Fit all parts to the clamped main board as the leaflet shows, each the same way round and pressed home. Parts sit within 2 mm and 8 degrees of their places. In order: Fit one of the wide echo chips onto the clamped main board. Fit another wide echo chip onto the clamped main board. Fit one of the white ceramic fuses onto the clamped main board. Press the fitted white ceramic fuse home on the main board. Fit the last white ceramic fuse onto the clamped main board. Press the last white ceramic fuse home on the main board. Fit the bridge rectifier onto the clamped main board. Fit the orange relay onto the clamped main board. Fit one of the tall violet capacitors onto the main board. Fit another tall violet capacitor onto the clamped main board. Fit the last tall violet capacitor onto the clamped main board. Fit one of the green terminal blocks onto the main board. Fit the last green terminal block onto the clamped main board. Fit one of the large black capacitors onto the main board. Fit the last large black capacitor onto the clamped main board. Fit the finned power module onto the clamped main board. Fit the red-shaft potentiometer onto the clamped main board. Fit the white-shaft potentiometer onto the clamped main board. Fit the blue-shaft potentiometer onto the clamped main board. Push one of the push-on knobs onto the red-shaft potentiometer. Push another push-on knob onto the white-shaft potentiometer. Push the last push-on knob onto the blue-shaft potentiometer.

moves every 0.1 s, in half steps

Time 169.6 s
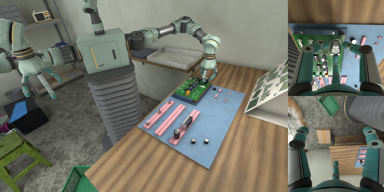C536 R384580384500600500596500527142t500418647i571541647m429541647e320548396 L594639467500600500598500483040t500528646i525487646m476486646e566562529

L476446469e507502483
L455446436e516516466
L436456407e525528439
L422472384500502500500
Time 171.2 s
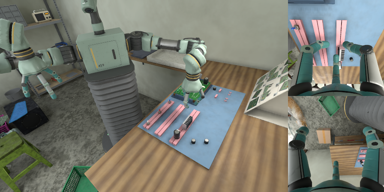C536 R384580384500600500596500527142t500418647i571541647m429541647e320548396 L545629395500600501598500482042t500529646i525486646m475486647e567581461

L411496373
L415500379
L421502386
L430508400
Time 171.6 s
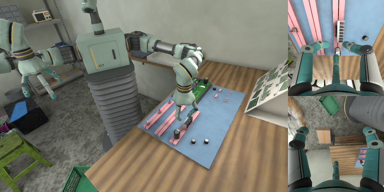C536 R384580384500600500596500527142t500418647i571541647m429541647e320548396 L531630374500600501598500481042t500529646i525486646m475486647e555581440

L442514416
L461528447
L480538475
L494536493
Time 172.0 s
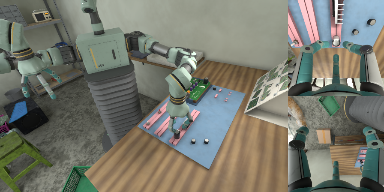C536 R383580384500600500596500527142t500418647i571541647m429541647e320548396 L524634363500600501598500481042t500529646i525486646m475486647e546583429

L500526500
L501514503
L501508503
hold
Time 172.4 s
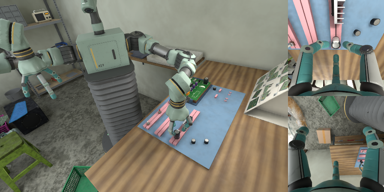C536 R384580384500600500596500527142t500418647i571541647m429541647e320548396 L524638363500600500598500481042t500529646i525486646m475486647e545585430

hold
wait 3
L500498504
L502498505
hold
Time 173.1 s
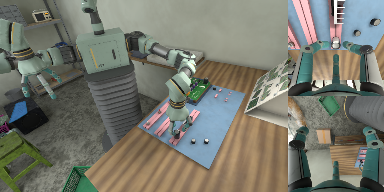C536 R384580384500600500596500527142t500418647i571541647m429541647e320548396 L524638363500600500598500481042t500529646i525486646m475486647e546585430

hold
hold
L501504503
L501512503
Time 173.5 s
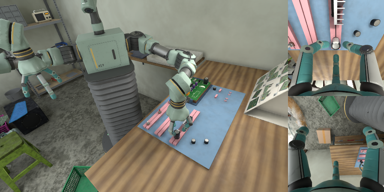C536 R384580384500600500596500527142t500418647i571541647m429541647e320548396 L524638363500600500598500481042t500529646i525486646m475486647e546585430

L500524504
L500530504499502502500
L500528504e496510498
L500520504e497504497
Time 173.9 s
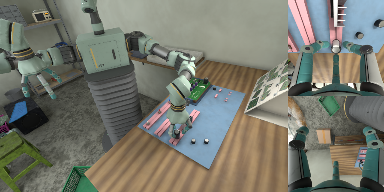C536 R384580384500600500596500527142t500418647i571541647m429541647e320548396 L524643363500600500598500480042t500529646i525486646m475486647e546588431

Le499496497
L499502502
hold
hold
hold
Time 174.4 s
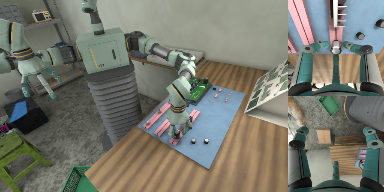C536 R383580384500600500596500527142t500418647i571541647m429541647e320548396 L524644363500600500598500480042t500529646i525486646m475486647e546587431

Lt500495500i496502500m505502500
hold
Lt500495500i496502500m505503500
Lt500495500i496502500m505503500
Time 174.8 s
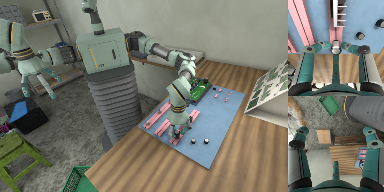C536 R384580384500600500596500527142t500418647i571541647m429541647e320548396 L524644363500600500598500480031t500523646i521488646m480488647e546587431

Lt500496500i496502500m505503500
Lt500495500i496502500m505503499
Lt500501500i499500500m500500499
Lt500494498i493504497m509505496
Lt500488494i485508492m516510491
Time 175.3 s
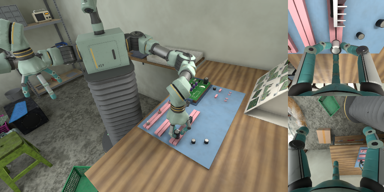C536 R384580384500600500596500527142t500418647i571541647m429541647e320548396 L524644363500600500598500480027t500521647i519490647m482489647e546587431

Li486508493
L501492503m515509492
L501482503
L503462508
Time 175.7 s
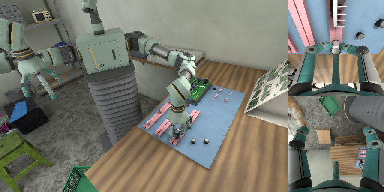C536 R384580384500600500596500527142t500418647i571541647m429541647e320548396 L524643363500600500598500480024t500520646i518490646m483490646e546587431

L508438516m514509493
L523426540
L545426570
L564442602
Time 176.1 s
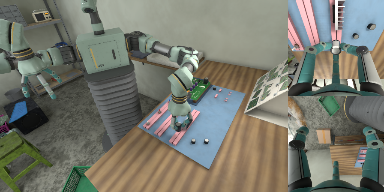C536 R383580384500600500596500527142t500418647i571541647m429541647e320548396 L527633368500600500598500480024t500520646i518490646m483490646e551581435

L578460622
L584478634t500488494i484508492m516510491
L587490637t500486494i483509491m518511490
L586496639t500485493i481510489m520513488
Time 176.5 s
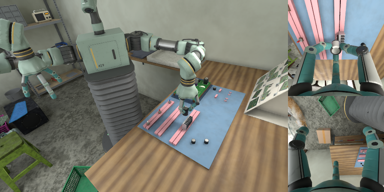C536 R384580384500600500596500527142t500418647i571541647m429541647e320548396 L541629388500600499598500480024t500519646i518490646m483490646e564578455

L584498638
L584496638t500490496i487507494m514509493
L585496636
L587498637
